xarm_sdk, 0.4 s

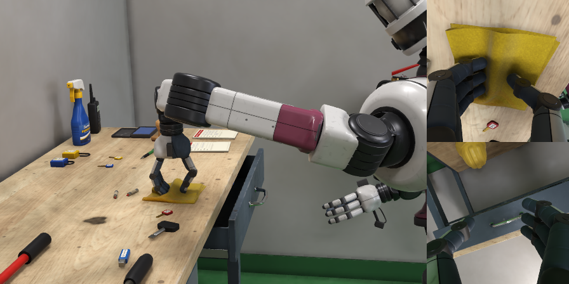R 527 -94 755, 59 72 -37, -66 69 29, 68, tips 0 -44 145, 23 42 147, 0 42 147, -23 42 147. L 616 386 919, 1 0 -100, -61 -79 0, 29, tips 0 22 145, 23 -24 146, 0 -25 146, -23 -26 146. Camera -675 1112 1451, 80 -53 -27, -56 -83 -4
right.set_servo_cartesian([526.7, -93.8, 755.1, 142.6, 61.9, -170.2])
right.set_gripper_position(460)
right.move_thumb(0.0, -43.7, 145.0)
right.move_index(23.0, 42.2, 146.5)
right.move_middle(0.0, 42.2, 146.5)
right.move_ring(-23.0, 42.3, 146.5)
left.set_servo_cartesian([615.7, 386.0, 919.4, -179.8, -0.4, -37.9])
left.set_gripper_position(197)
left.move_thumb(0.0, 22.3, 144.7)
left.move_index(23.0, -23.9, 146.0)
left.move_middle(0.0, -24.7, 146.0)
left.move_ring(-23.0, -25.6, 146.1)

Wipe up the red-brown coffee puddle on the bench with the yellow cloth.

right.set_servo_cartesian([526.8, -93.5, 754.8, 142.6, 61.8, -170.2])
right.set_gripper_position(465)
right.move_thumb(0.0, -44.2, 145.0)
right.move_index(23.0, 42.6, 146.5)
right.move_middle(0.0, 42.6, 146.5)
right.move_ring(-23.0, 42.6, 146.5)
left.set_servo_cartesian([602.4, 405.0, 915.4, -180.1, 0.0, -37.7])
left.set_gripper_position(206)
left.move_thumb(0.0, 23.4, 145.1)
left.move_index(23.0, -24.1, 146.2)
left.move_middle(0.0, -25.2, 146.3)
left.move_ring(-23.0, -26.6, 146.5)
